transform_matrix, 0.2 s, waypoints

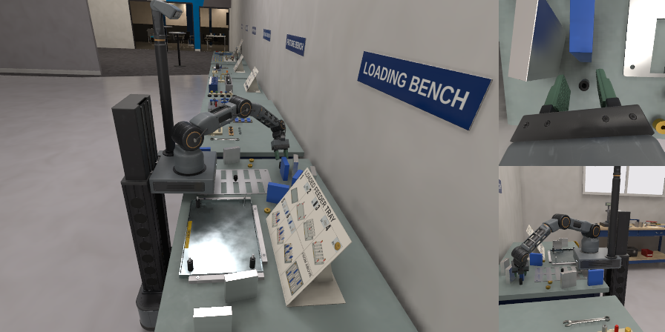R 558 257 75, 12 -57 -81, -98 -21 0, 44. Base. Camera 254 -1161 779, 7 88 -47, 100 -6 4
matrix: 0.172 -0.978 0.119 0.558 -0.793 -0.210 -0.572 0.257 0.585 0.004 -0.811 0.075; gripper: 0.044
base: 0.000 0.000 0.000

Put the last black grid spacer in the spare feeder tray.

matrix: 0.172 -0.978 0.121 0.558 -0.794 -0.211 -0.570 0.256 0.582 0.002 -0.813 0.076
